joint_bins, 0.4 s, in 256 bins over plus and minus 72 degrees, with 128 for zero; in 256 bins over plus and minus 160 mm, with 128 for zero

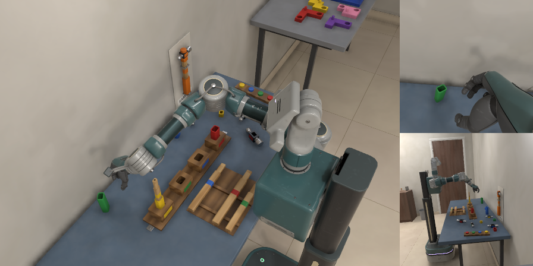R joints 100 -1 -106 82 -120 75 -60, 597 184 206, 11 24 -96, 92 -39 1, 40, tips 15 19 124, 24 74 125, 6 74 125, -10 41 66, -22 39 59. Torso joints 617. Base. Camera -101 638 1304, 39 -54 -74, -83 -55 -4

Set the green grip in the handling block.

128 128 128 129 128 128 128 105 128 128 128 128 128 128 128 128 128 128 128 128 128 128 128 128 153 122 128
